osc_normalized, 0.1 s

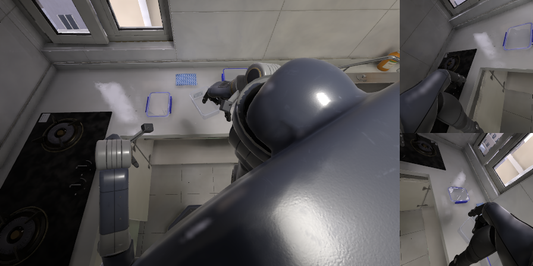R 294 -363 1122, 0 0 -100, 100 0 0, 71, tips 15 -12 123, 15 105 124, 6 43 76, -10 40 67, -21 39 63. L 426 -38 1055, 0 0 -100, -100 0 0, 96, tips 15 12 123, 21 -106 124, 4 -106 125, -13 -107 122, -28 -104 102. Camera 78 -50 1611, 34 -36 -87, -72 -69 0

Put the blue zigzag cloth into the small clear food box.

[0.084, -0.057, 0.038, 0.019, -0.020, -0.083, -0.12, 0.000, 0.020, 0.000, 0.000, -0.015, 0.001, 0.000, 0.000, 0.000, 0.000, 0.000, 0.000, 0.000, 0.000, 0.000, -0.001, 0.003, 0.000, 0.000, 0.000, 0.000, -1.00, 0.000, 0.000, 0.000, 0.000, 0.000, 0.000, 0.000, 0.000, 0.000, 0.000, 0.000, 0.000, 0.000, 0.000, 0.000]
